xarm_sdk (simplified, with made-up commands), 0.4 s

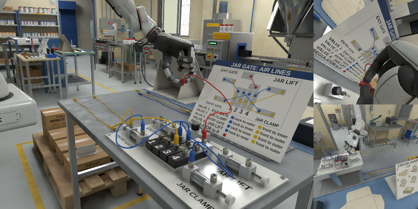R 658 -241 202, -18 -52 -84, 92 -39 5, 0, tips 24 52 155, 26 78 156, 9 64 89, -15 61 79, -31 60 72. Base. Camera -2 -849 390, 63 72 -29, 76 -65 2
arm.set_servo_cartesian([657.9, -241.4, 201.6, 176.8, 33.1, 65.4])
arm.set_gripper_position(0)
arm.move_thumb(24.2, 51.9, 154.5)
arm.move_index(26.1, 77.7, 156.5)
arm.move_middle(9.3, 63.8, 88.6)
arm.move_ring(-14.5, 60.7, 78.9)
arm.move_little(-31.5, 60.0, 71.8)
base.move(0.0, 0.0, 0.0)

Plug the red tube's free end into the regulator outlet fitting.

arm.set_servo_cartesian([653.3, -311.7, 181.7, 176.7, 51.2, 61.4])
arm.set_gripper_position(2)
arm.move_thumb(28.2, 75.8, 141.4)
arm.move_index(30.6, 55.9, 142.5)
arm.move_middle(9.3, 63.9, 88.6)
arm.move_ring(-14.3, 60.5, 79.1)
arm.move_little(-30.8, 59.9, 71.7)
base.move(-0.1, -0.1, 0.0)
